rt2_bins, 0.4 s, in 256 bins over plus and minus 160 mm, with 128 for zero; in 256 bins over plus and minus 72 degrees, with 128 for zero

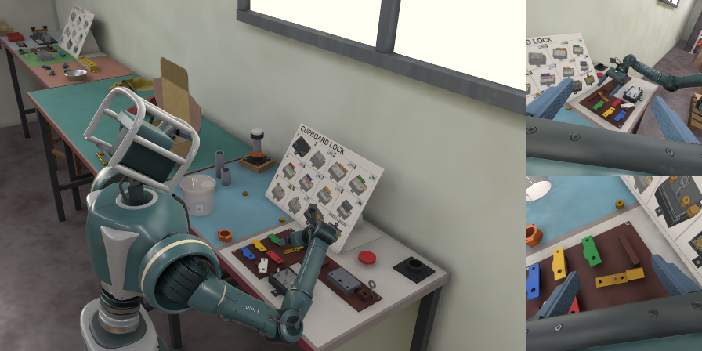R 540 16 59, 13 78 -62, 99 -17 0, 99. L 290 301 324, 59 -79 -16, -80 -58 -12, 110. Base. Camera -264 -1075 1024, 46 75 -48, 86 -51 2

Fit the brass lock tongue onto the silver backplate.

0 129 129 118 128 128 128 25 128 128 128 128 128 128 0 128 128 128
